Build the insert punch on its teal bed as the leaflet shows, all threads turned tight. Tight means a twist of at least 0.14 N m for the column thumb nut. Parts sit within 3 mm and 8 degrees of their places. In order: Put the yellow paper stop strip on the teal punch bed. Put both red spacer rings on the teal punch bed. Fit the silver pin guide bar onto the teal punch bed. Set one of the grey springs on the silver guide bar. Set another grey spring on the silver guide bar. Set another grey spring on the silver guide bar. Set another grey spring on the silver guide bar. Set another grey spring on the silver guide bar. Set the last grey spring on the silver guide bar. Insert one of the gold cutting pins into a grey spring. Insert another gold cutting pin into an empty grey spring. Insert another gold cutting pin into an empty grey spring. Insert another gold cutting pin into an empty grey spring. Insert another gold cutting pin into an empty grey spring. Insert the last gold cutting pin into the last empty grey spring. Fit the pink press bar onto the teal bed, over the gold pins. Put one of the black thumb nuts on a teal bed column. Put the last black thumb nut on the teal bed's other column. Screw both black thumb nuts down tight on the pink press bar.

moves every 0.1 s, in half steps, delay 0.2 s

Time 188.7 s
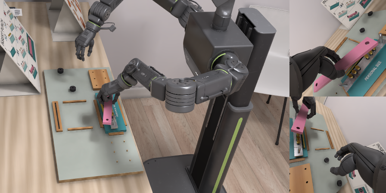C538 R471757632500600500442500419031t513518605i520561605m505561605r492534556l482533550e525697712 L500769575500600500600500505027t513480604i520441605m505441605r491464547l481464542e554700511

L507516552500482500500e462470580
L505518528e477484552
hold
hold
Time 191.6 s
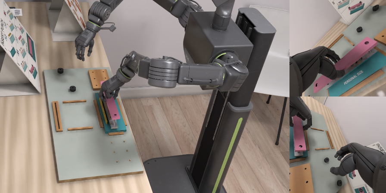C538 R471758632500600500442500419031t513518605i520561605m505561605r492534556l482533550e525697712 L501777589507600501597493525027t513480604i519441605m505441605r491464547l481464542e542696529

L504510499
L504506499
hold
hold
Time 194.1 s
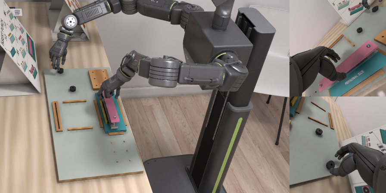C538 R442786650501600500461500408036t512515605i520564605m505564605r492534556l482533550e515721699 L501773588507600501597493522042t513488604i520434605m505433605r491466552l482467547e543695529

L495420409502546506500
L490446383502546506500
L491472366501544504500e601512392
L488486358499540504500e599520406
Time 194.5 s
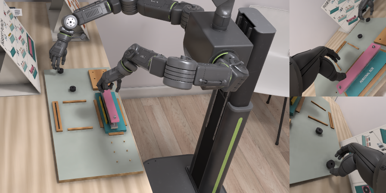C538 R442787651500600500461500408036t512515605i520564605m505564605r492534556l482533550e515721699 L501759581505600500600495504042t512488604i520433605m505433605r491466555l482468550e553686518

L488494356499540504500e593526420
L488498356500540506500e590534430
L487500361500540506500e580538442
L491504372500540506500e561540456
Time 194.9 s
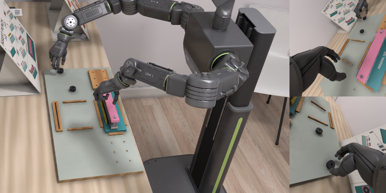C538 R442787650500600500460500408036t512515605i520564605m505564605r492534556l482533550e515721699 L499756560503600500598497481042t512488604i520433605m505433605r491466555l482468550e570689502

L492506401499530504500
L496508432499520503500
R503500501 L499508465
L501504485
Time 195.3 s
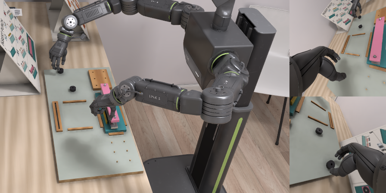C538 R442786650500600501460501408036t512515605i520564605m505564605r492534556l482533550e515721699 L497757538500600500591500460042t512488604i520433605m505433605r491466555l482468550e581695493

hold
hold
hold
hold
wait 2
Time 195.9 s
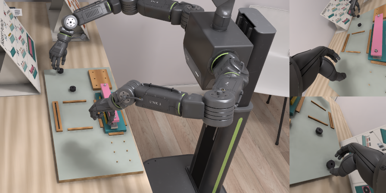C538 R442787650500600501460501408036t512515605i520564605m505564605r492534556l482533550e515721699 L497758535500600500590500457042t512488604i520433605m505433605r491466555l482468550e583696492

L501498502
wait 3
R504514499 L503500501
R506528498
R506534498
R504532501e496512487
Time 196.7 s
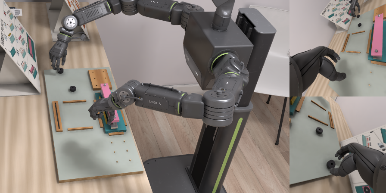C538 R442788650500600501460501408036t512515605i520564605m505564605r492534556l482533550e515721699 L496758535500600500590500457042t512488604i520433605m505433605r491466555l482468550e583696492

Re497510491
R503510501 L503498501
hold
hold
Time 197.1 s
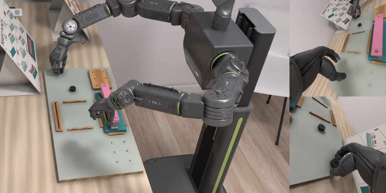C538 R442792650500600500461501408036t512515605i520564605m505564605r492534556l482533550e515724698 L496758535500600500590500457042t512488604i520433605m505433605r491466555l482468550e582696492

hold
Rt500504500i500497500m500497500
Rt500506500i500495500m500495500
Rt500506500i500495500
Rt500505500i500494500m500495500
Rt500505500i500494500m500495500
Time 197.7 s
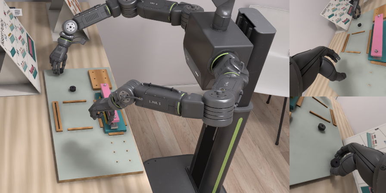C538 R442793650500600501460501408031t513518605i520562605m505562605r492534556l482533550e515724698 L496758535500600500590500457042t512488604i520433605m505433605r491466555l482468550e582696492

Rt500505500i500494500m500495500
Rt500500499i500500499m500495500
Rt501506498i499497499m500499499
Rt501513496i499494498m500496498r500500498l500500498
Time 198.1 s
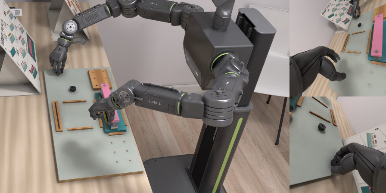C538 R442793650500600501460501408023t512521605i520556606m505557605r492534556l482533550e515724698 L496758535500600500590500457042t512488604i520433605m505433605r491466555l482468550e582696492

Rt502518495i499491498m500495497l501500498
R502494499t501514497i499493498m500495498r500500497
R502472499i499492498l501501498
R504444499498504501500m500494498r500500498l501500498
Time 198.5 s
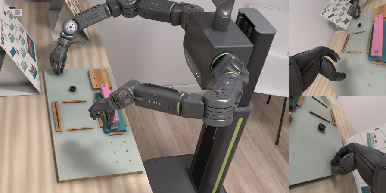C538 R442793650500600501460501408021t512523604i520556605m505556605r492534554l482533549e515724698 L496758535500600500590500457042t512488604i520433605m505433605r491466555l482468550e582696492

R508408493498510501500r500500498e508442525
R514380485500516500500t502514496r500500498l500500498
R526366470500522500500t502515496i498492498r500500498l500500498
R538368451500524500500t502517495i498491498m500493498r500500498
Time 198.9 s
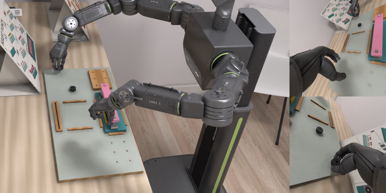C538 R442786650500600500459500409021t512523605i520556605m505556605r492534552l483533547e515720700 L496758535500600500590500457042t512488604i520433605m505433605r491466555l482468550e582696492

R556390428500526500500t502518494i498490497m500492497r500500498l500500498
R569416409500524500500r500501498e511422501
R582446392499522498500l500501499e503428484
R588470384499520498500l500501499
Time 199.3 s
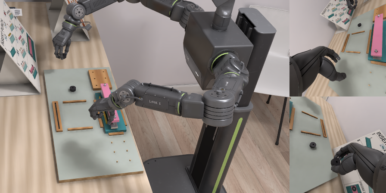C538 R447766644499600501448500415020t512523604i520556606m505556605r492533549l482533545e518707705 L496758535500600500590500457042t512488604i520433605m505433605r491466555l482468550e582696492

R593488380499520498500e487456460
R592496378497520499500r499501499l500501499
R594498378497520499500
R592498378498520501500
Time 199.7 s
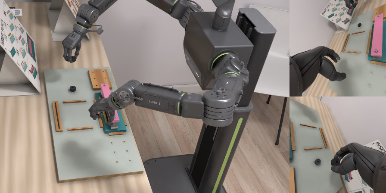C538 R460760626500600501438501421020t512523604i520556605m505556605r492534548l482534543e518696702 L496758535500600500590500457042t512488604i520433605m505433605r491466555l482468550e582696492

R594500378498520501500
R593500376498520501500e471478402
R591500376497518499500e474480393
R592498378497518499500
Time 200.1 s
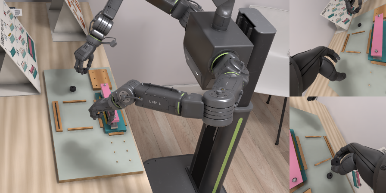C538 R474760607500600501430501428020t512523604i520556605m505556605r491535547l482535543e515691691 L496758535500600500590500457042t512488604i520433605m505433605r491466555l482468550e582696492

R592498378497518499500
R592500378498520501500
R593508380498522501500e497500358
R590520383498524501500e504508355
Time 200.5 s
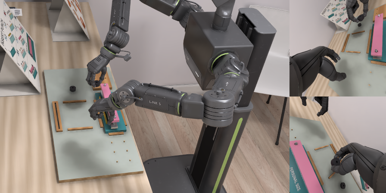C538 R489760588500600501424501436020t512523604i520556605m505556605r491535547l482535543e511688674 L496758535500600500590500457042t512488604i520433605m505433605r491466555l482468550e582696492

R578544400498522501500e507524365
R564562420498520501500
R540564451
R521552476
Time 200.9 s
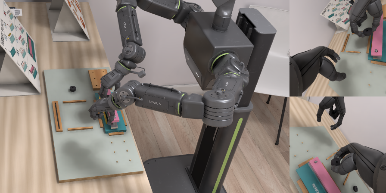C538 R502763569500600501416500445020t512523604i520556605m505556605r491535547l482535543e511689652 L496758535500600500590500457042t512488604i520433605m505433605r491466555l482468550e582696492

R508532493500504500500
hold
hold
hold
